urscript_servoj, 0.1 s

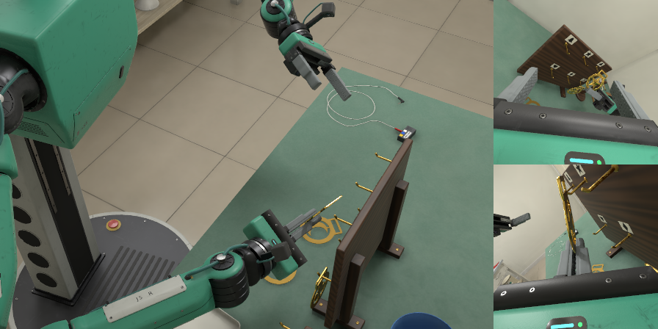R joints 41 52 -56 108 -45 16 -48, 614 -114 186, 46 88 -6, 77 -44 -46, 3. L joints 114 58 -129 131 -17 -27 -26, 576 130 292, 72 -66 -23, -40 -66 64, 110. Torso joints 616. Camera 746 -827 1064, -24 65 -72, 94 33 0
servoj([0.7084, 0.9062, -0.9813, 1.8777, -0.7807, 0.2846, -0.8315]) # right
rq_move(249) # right
servoj([1.9948, 1.0088, -2.2488, 2.2825, -0.2924, -0.4656, -0.4601]) # left
rq_move(0) # left
set_torso([0.616])

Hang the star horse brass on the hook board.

servoj([0.7700, 0.8354, -1.0336, 1.8391, -0.8015, 0.3098, -0.8054]) # right
rq_move(255) # right
servoj([1.9974, 1.0040, -2.2515, 2.2850, -0.2841, -0.4791, -0.4615]) # left
